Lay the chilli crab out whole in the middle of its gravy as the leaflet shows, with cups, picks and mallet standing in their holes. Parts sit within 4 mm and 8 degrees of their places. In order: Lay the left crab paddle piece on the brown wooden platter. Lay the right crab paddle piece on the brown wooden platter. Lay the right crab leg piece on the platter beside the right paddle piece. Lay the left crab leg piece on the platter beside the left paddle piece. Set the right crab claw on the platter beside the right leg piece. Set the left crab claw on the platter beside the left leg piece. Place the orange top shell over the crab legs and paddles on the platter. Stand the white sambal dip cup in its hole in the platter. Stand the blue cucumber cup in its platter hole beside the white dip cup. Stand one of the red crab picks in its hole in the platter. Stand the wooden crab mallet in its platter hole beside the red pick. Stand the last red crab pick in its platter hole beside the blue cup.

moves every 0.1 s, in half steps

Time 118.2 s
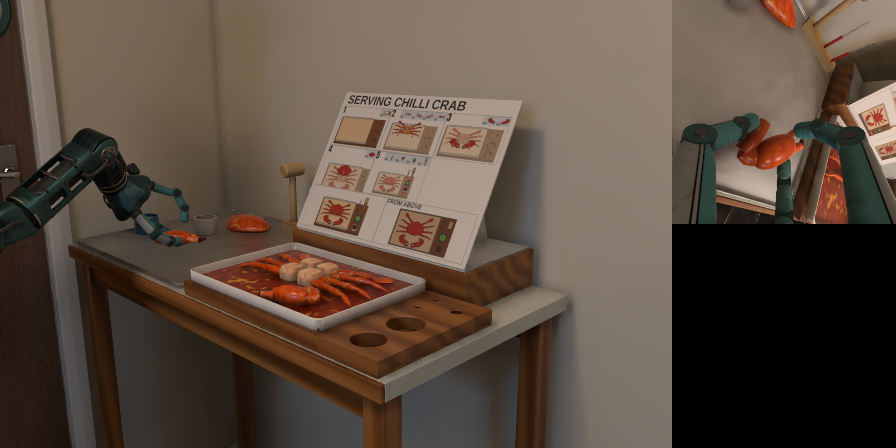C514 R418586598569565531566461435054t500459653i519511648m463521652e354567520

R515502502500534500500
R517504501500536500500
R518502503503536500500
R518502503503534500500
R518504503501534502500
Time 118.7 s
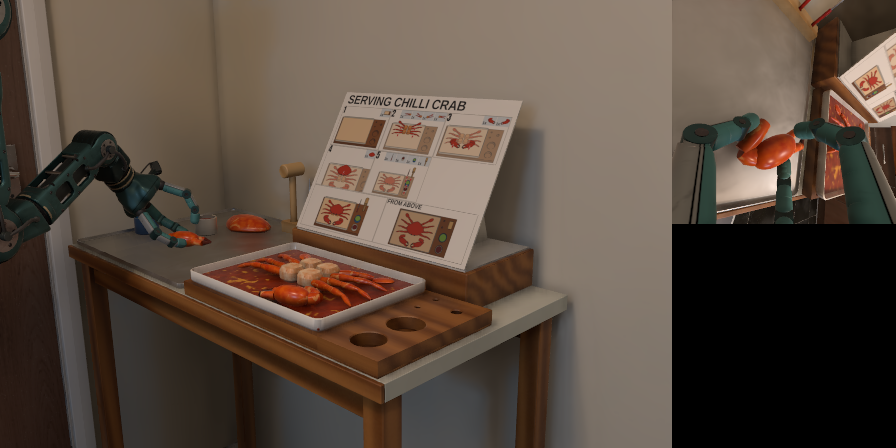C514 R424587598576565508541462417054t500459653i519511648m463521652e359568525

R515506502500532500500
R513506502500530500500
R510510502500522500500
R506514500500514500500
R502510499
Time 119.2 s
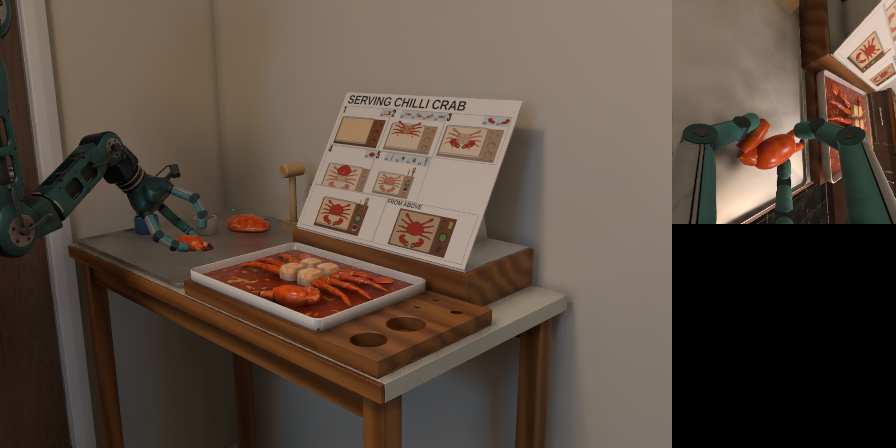C514 R427590598575565489520463409054t500459653i519511648m463521652e362568532

R500504500500502500500
hold
hold
R500510500503500500500
R500522500
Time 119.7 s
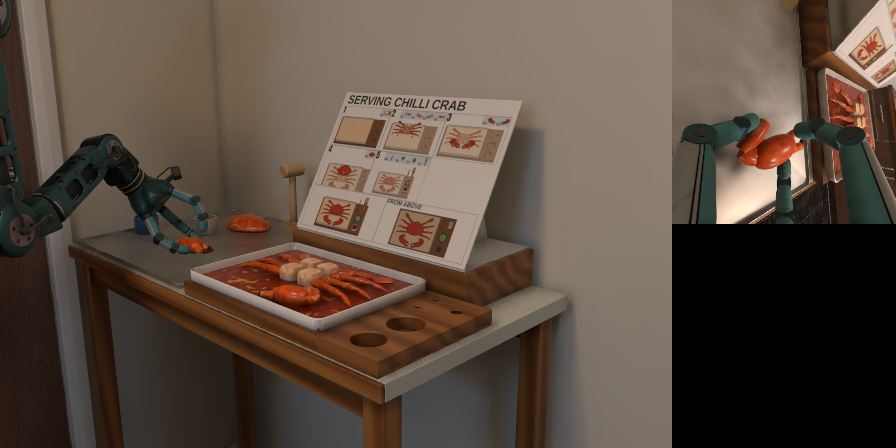C514 R427591598575565489519463409054t500459653i519511648m463521652e362568531

R500526500
R500524500
R500520500
R498512501
R500506500
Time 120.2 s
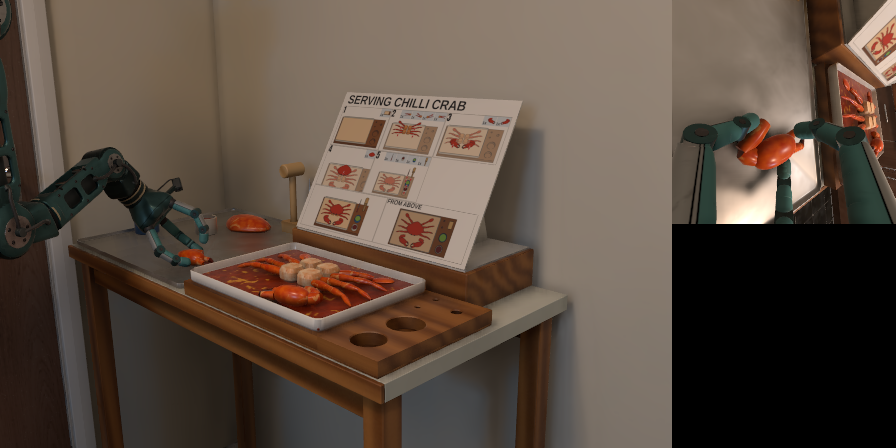C514 R427597598575565489518464409054t500459653i519511648m463521652e361568530

R500502500
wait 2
Rt500508498m510495498
Rt500501500m500500501
Rt500499500i501501500m499500500
Rt500499500i502501500m499501500
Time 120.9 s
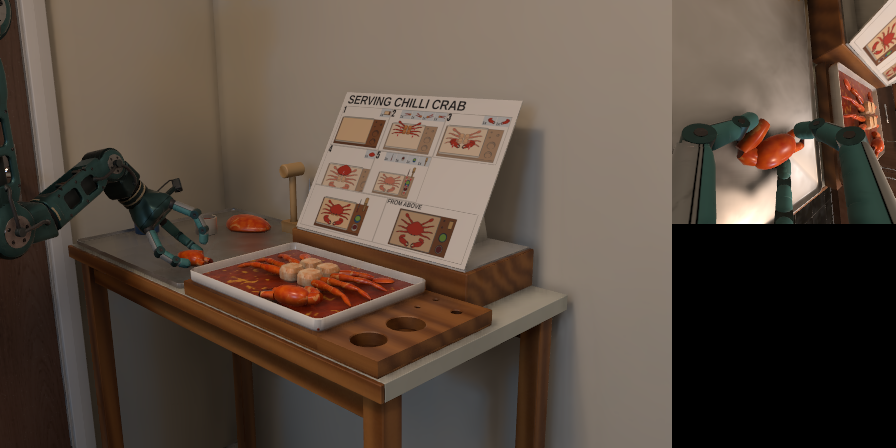C514 R427597598575565489519464409056t500457653i519511648m462522653e361568530

Rt500498500i503502501m499501500
Rt500498500m498501500
Rt500492500i513508503m494504500
Rt500494500i518510504
Rt500497500i516510503m497502500
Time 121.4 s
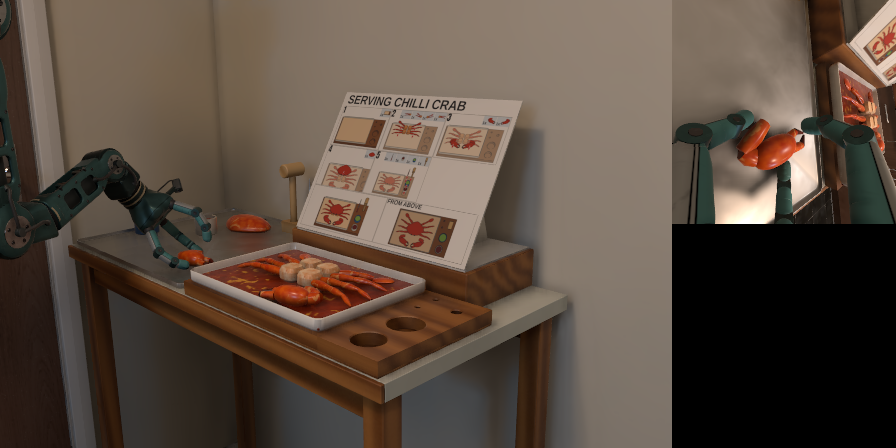C514 R427597598575565489519464409073t500450653i531518651m458524653e361568530

Rt500501500i510506502
Rt500502500
Ri503502500m498501499
R500492500
R500476500
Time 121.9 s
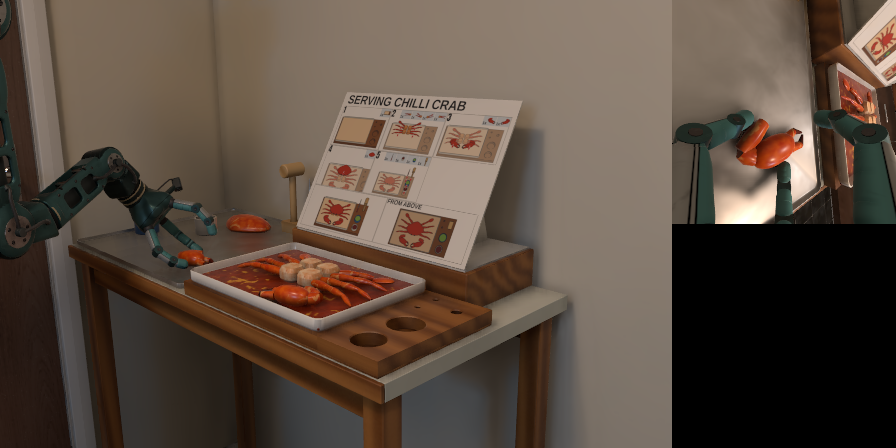C514 R427596598575565489519464409081t500451653i542524652m456525652e361568530

R501462502m501500500
R501458502
R500468500
R500486500
R500496500
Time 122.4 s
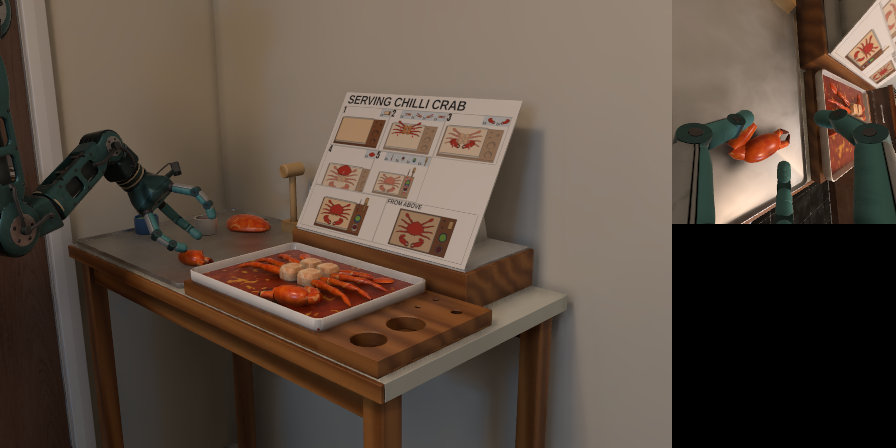C514 R427588598575565489519464409081t500452653i542524652m457525652e362568532

hold
Rm501500500
R500498500496494495500t500505499i496498500m504498500
R500496500491486489500
R497494500484478485500t500505500i496498500m504498500
R497492500479472479500t500501500m502499500
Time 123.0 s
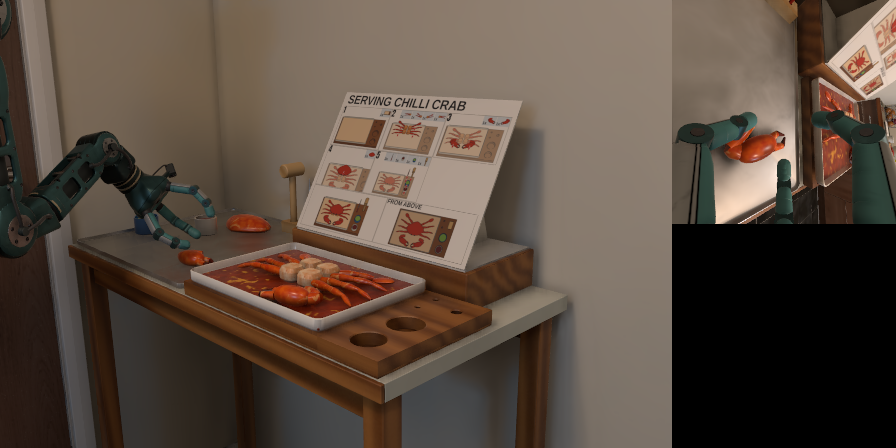C514 R427587599580560493525456414073t500456652i539522652m461523652e361568531

R499492498475466474500t500505500i493496499m507496499
R497492500473464473500t500501500i499499500m501499500
R497492500472464471500t500506499i493496499m507496499
R497494500472462471500t500498501i502501501m499501501
R497494500472462474500t500498501
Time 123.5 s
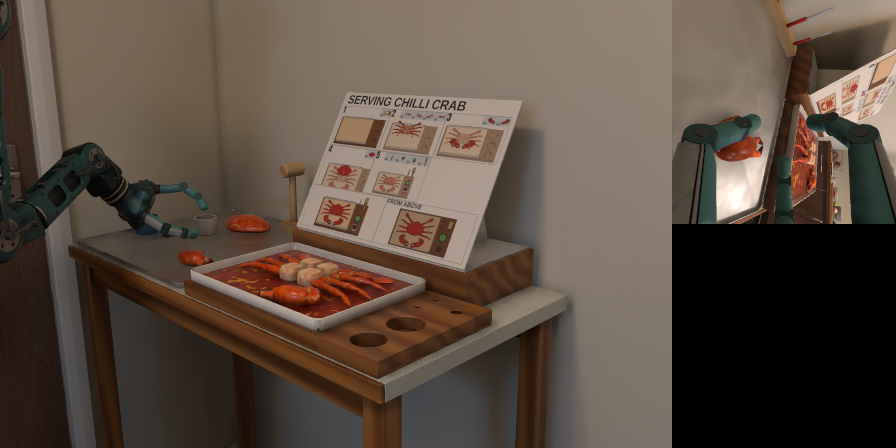C514 R427584599592537510535429439061t500461652i533519652m466519652e358568523

R497494500472462474500
R498496501472462474500t500499500
R498496501470462475500
R497496500469462474500
R497496500469462474500
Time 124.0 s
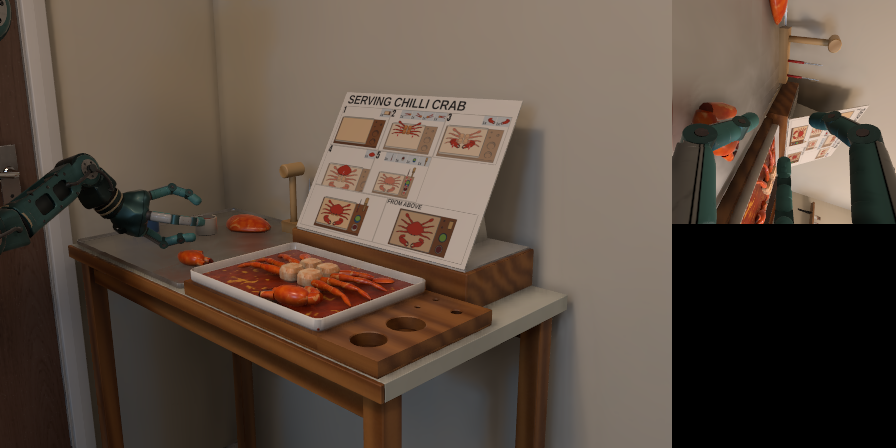C514 R426583600591521536531408476068t500458653i536521653m464521653e355567515

R498494501470462475500
R498494501470462475500
R500496503469462477500
R500496503469462477500
R498496504470460478500
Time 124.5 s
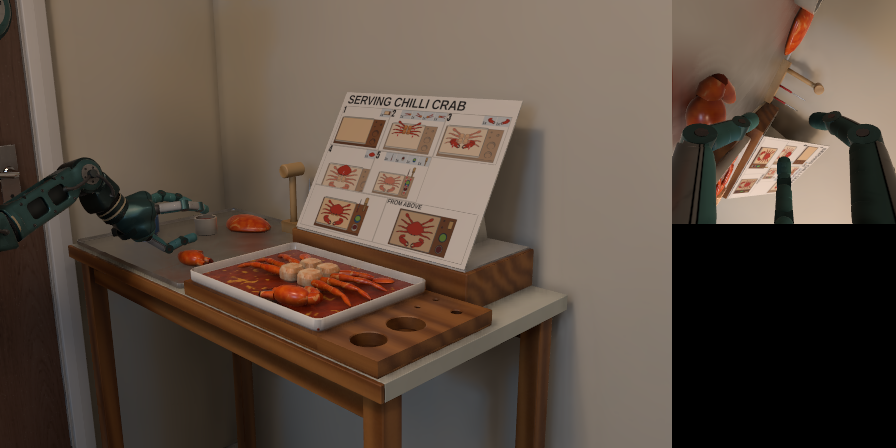C514 R425581601577517562511401512068t500458653i536521653m464521653e351566511

R497496503470460478500
R498498501469462477500
R500498503469462477500
R500498506467460478500
R500498506466460479500
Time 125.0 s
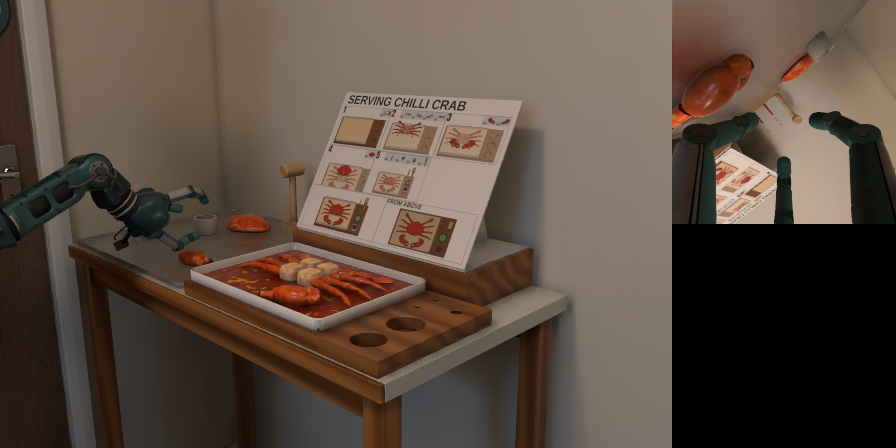C514 R424581602556523579485408537068t500458653i536521653m464521653e348566514

R498498504469460480500
R498500504469460480500
R500500506467460481500
R500500506467462481500
R498502504467462481500
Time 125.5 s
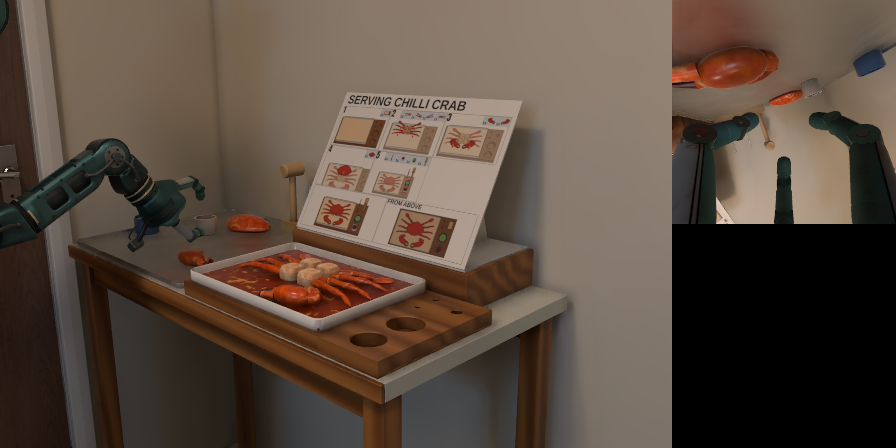C514 R423581604528543586449431551068t500458653i536521653m464521653e353568521

R498504504467460481500
R500504506469460482500
R501506504467460484500
R501508504468462485500
R500508503473466487500
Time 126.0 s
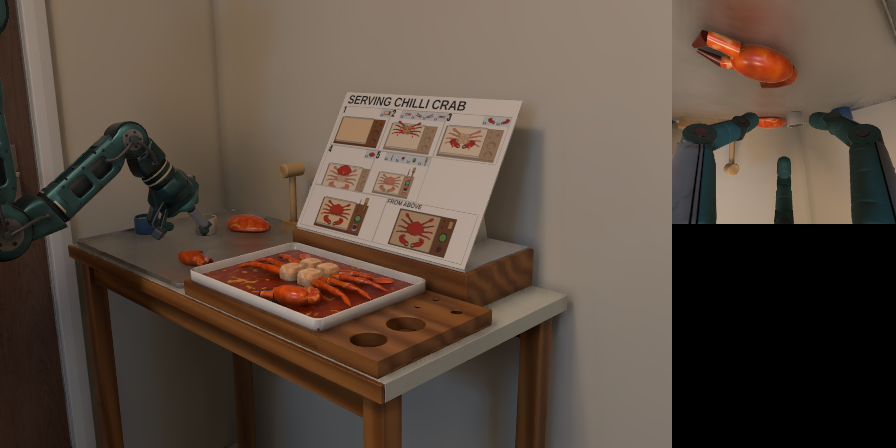C514 R423583605506566575422456544068t500458653i536521653m464521653e362568530

R500512503479474489500
R500516503485482492500
R500514500492490494500
hold
R499502498500500500500
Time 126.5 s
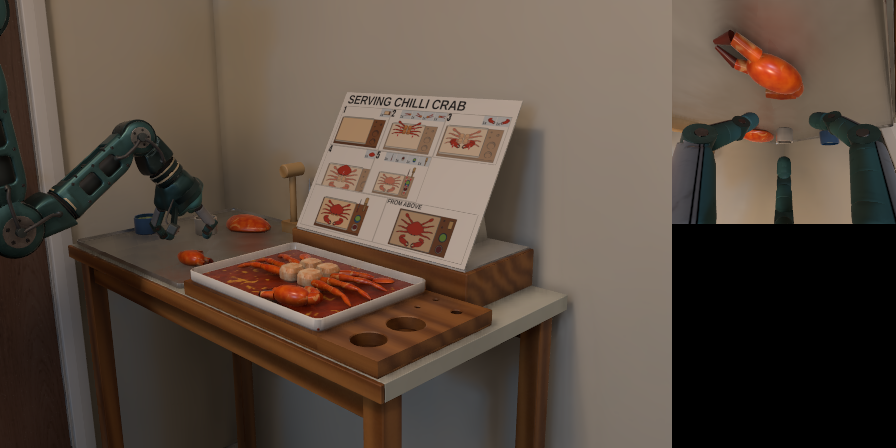C514 R422587605500574567413467536068t500458653i536521653m464521653e365568532

R500500500
hold
R500510500
R499530498498500501500
R499540498
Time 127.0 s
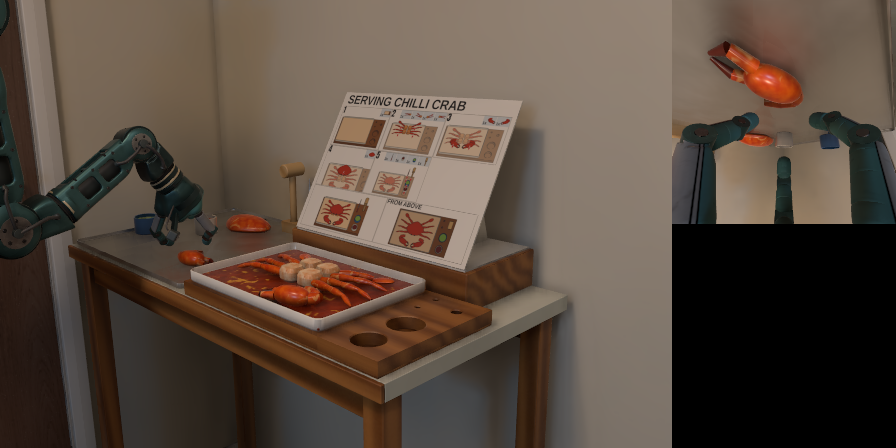C514 R422591605499575566413467536068t500458653i536521653m464521653e364568531

R499540498
R499534498
R500528500
R500518500
hold
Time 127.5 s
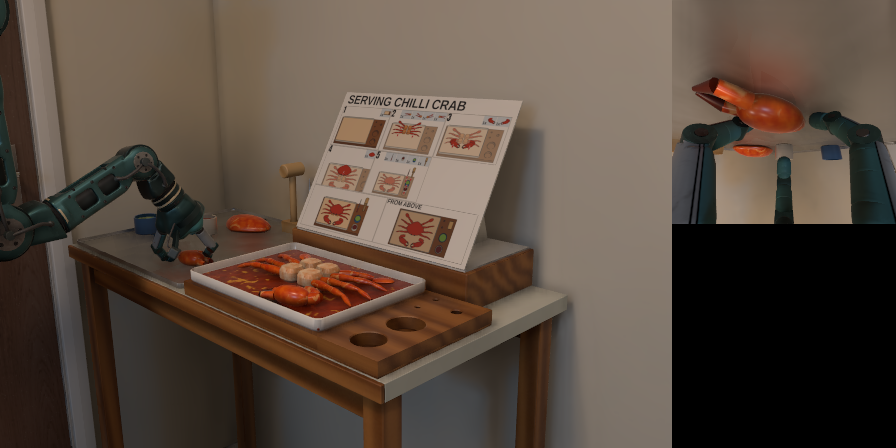C514 R422598604499575566413467536068t500458653i536521653m464521653e361568529

hold
Rt500503500i497498500m503498500
Rt500509500i492495500m508496500
Rt500509500
Rt500505499i494496499m506497499
Rt500508497i489494496m510494496
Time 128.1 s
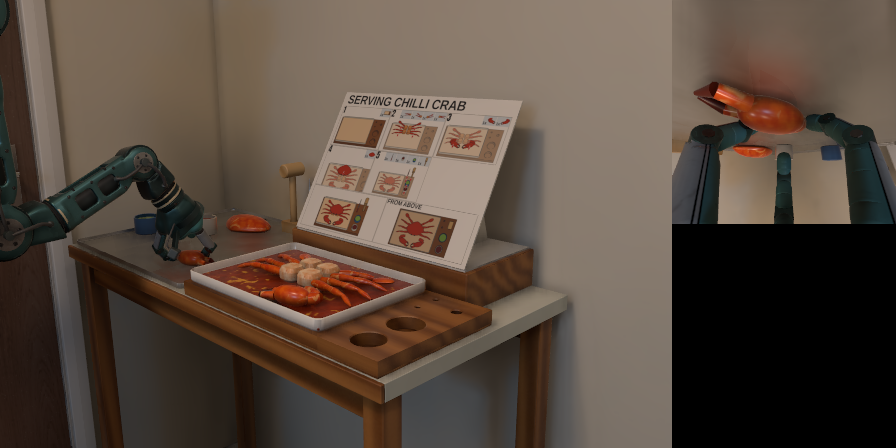C514 R422598604499575566413467537054t500464653i532518653m471517652e361568529

Rt500513495i483490493m514492494
Rm512493495
Rt500515496i482490493m509495497
R500498500t500514496m504498499
R500490500
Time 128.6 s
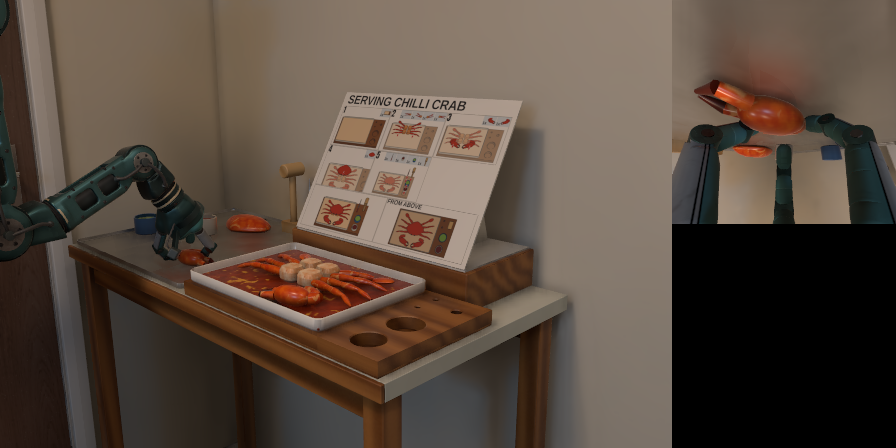C514 R422598604499575566413467537041t500466652i530517652m485509647e361568529

R500480500
R500470500
R501464502
R502464499
R500470500
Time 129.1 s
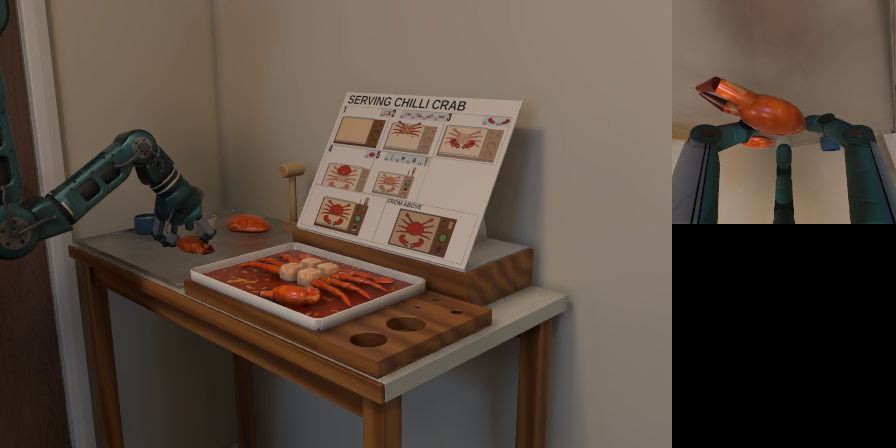C514 R422590604499575566413467537040t500466652i530517652m486508646e363568531

R500482500
hold
hold
hold
R514482480500508500500
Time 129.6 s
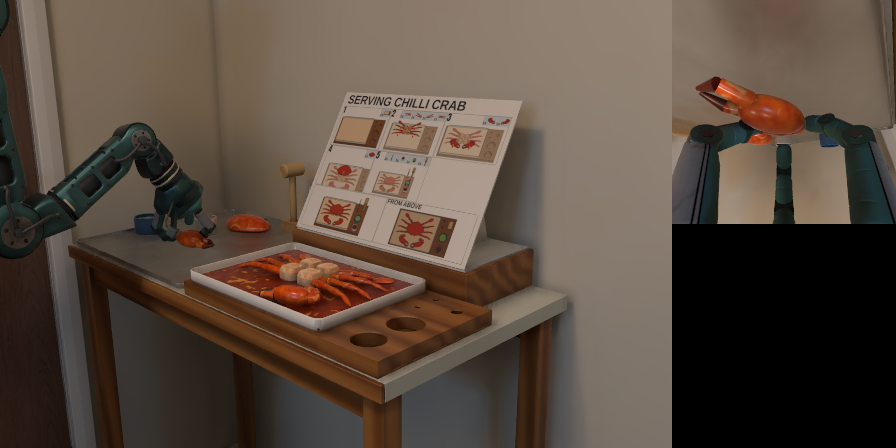C514 R422588604499575566413467536040t500466652i530517652m486508646e364568532

R531466457498516501500
R545466436498520501500
R555472423497522500500
R558480417496524501500
R559484416496526501500
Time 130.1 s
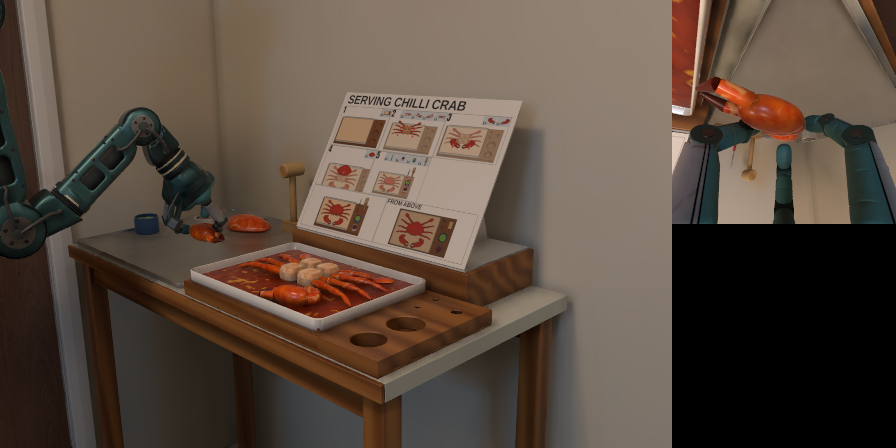C514 R435580587511576564422467553040t500466652i530517652m486508646e367568532

R562488416497526500500
R562492416497526500500
R562496413496526501500
R561500415496526501500
R558506420496524501500
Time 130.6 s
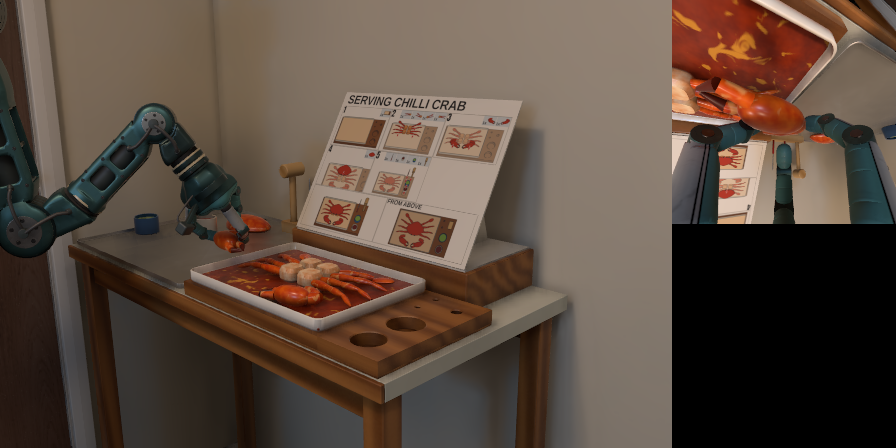C514 R452579562525577558438467571040t500466652i530517652m486508646e374567531

R552514428496522501500
R537524449497516500500
R520530472497512500500
R508522488
hold
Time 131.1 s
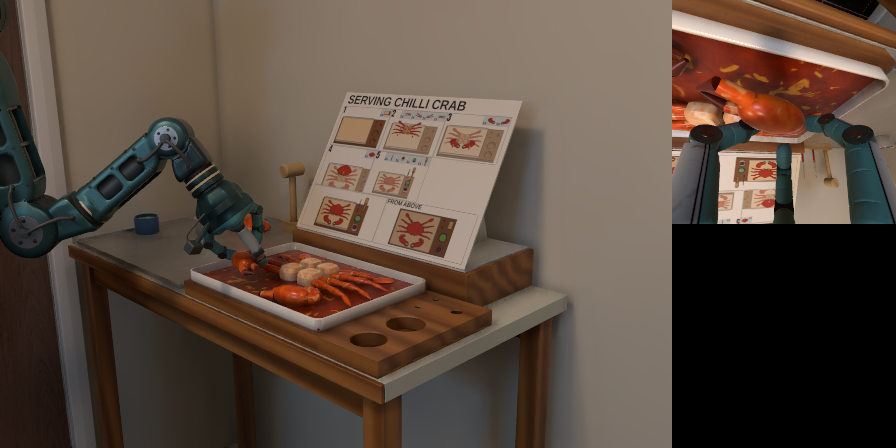C514 R461584550532579553448468579040t500466652i530517652m486508646e376567530

hold
hold
hold
R497510500500502500500
R494520500502502499500
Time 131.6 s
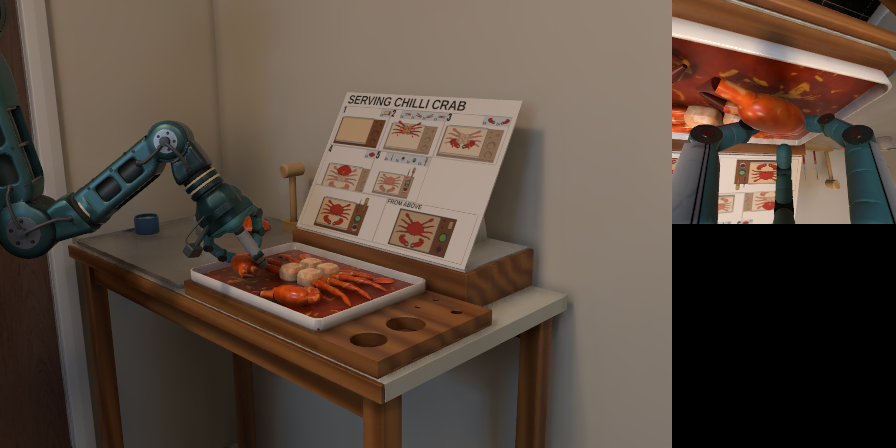C514 R460586550533579552449468580040t500466652i530517652m486508646e375567530

R496524501
R498522501
R500518500
R500512500
R500506500
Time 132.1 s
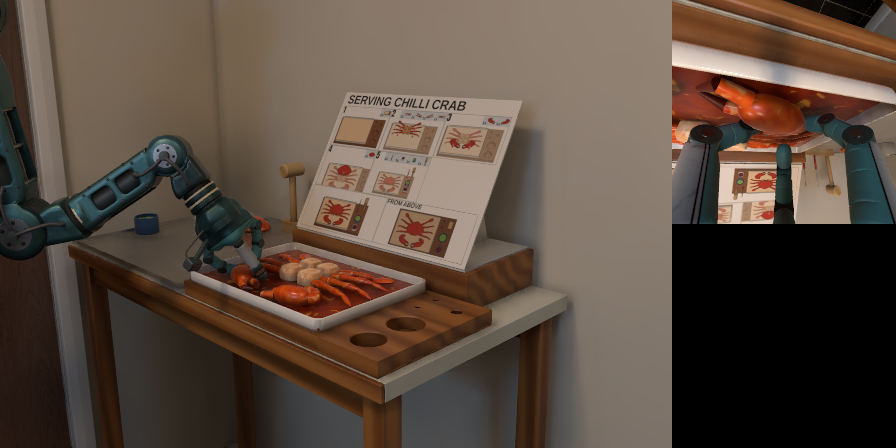C514 R460591550533578553449468580040t500466652i530517652m486508646e372567529

hold
hold
Rt500511497i486492495
Rt500504499i495497499
R500500500t500499500i501500500
Rt500499500i501501500m499501500
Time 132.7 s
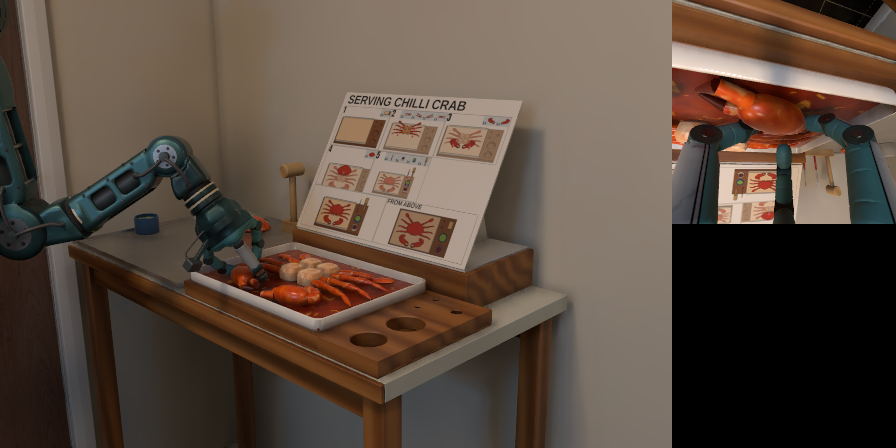C514 R460591550533578553449468580042t500464652i531518653m486508646e372567529

Rt500498500i501501500m498501501
Rt500498500i501501500m497502501
Rt500494500i504503500m492505502
Rm485509504
Rt500495500m485509504
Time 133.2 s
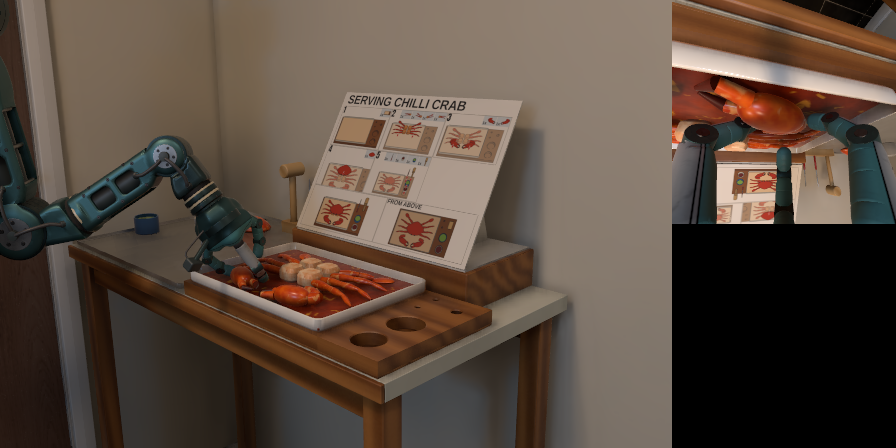C514 R460591550533578553449468580054t500460652i535520653m478513649e372567529

Rt500495500i500500499m488507503
Ri499500500
Rt500496501m496502501
R500500500
R500486500
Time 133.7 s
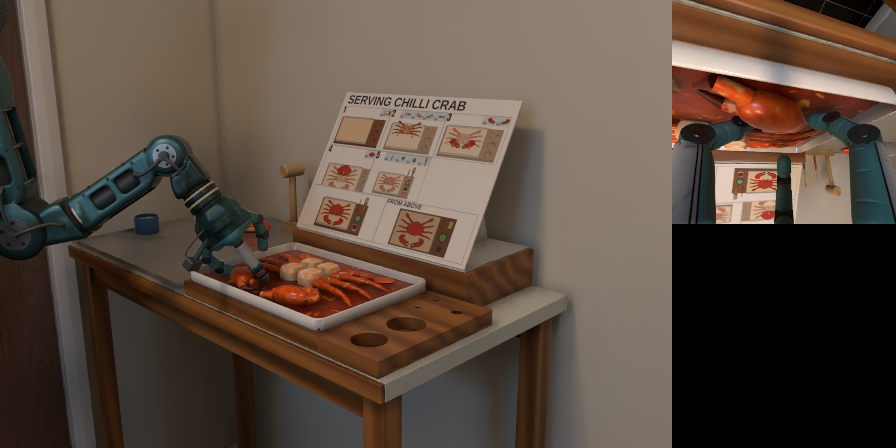C514 R460591550533578552449469580066t500457652i535520652m466520652e372567529

R500470500t500497501
R500458500t500501500
R500460500t500504500
R500476500
hold
